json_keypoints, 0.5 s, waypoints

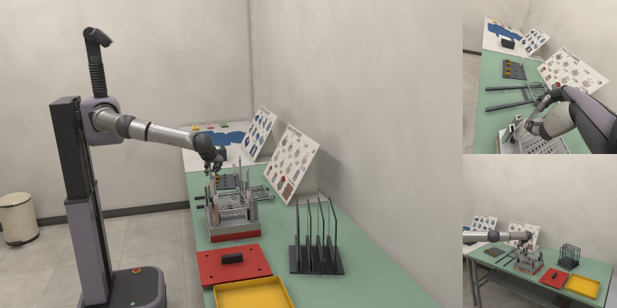R 492 -406 992, -20 30 -93, 77 63 4, 27, tips 13 20 104, 20 59 105, 5 59 105, -9 35 48. Base. Camera 362 -1840 1503, 14 95 -29, 98 -17 -6
{"arm": {"points": [516.1, -442.5, 1103.5, 473.5, -421.0, 990.9, 509.8, -391.2, 992.7], "thumb": [13.0, 19.9, 104.0], "index": [19.9, 59.4, 104.8], "middle": [4.9, 59.4, 104.6], "ring": [-9.0, 35.3, 48.4]}, "base": [0.0, 0.0, 0.000]}

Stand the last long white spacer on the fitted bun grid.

{"arm": {"points": [533.1, -378.9, 1210.2, 489.7, -351.5, 1098.0, 540.5, -324.1, 1099.9], "thumb": [12.9, 13.9, 104.9], "index": [19.8, 63.7, 104.7], "middle": [4.9, 64.1, 105.0], "ring": [-8.0, 34.0, 54.3]}, "base": [0.0, -0.2, 0.000]}
